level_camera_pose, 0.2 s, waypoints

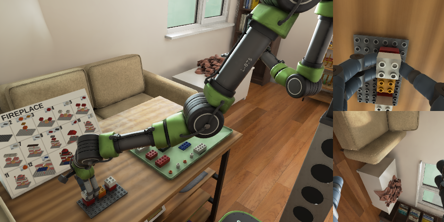R 382 482 1389, -45 50 74, -34 -86 38, 126, tips 0 -75 146, 12 74 147, -12 74 147. L -251 696 620, 3 100 -3, -73 4 68, 25, tips 0 21 144, 12 -22 146, -12 -22 146. Base. Camera 751, 2 50 87, 100 -4 0
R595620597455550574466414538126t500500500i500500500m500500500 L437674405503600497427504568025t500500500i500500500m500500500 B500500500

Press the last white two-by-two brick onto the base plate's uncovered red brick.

L437674405503600497427504568010t500477490i500521492m500519493
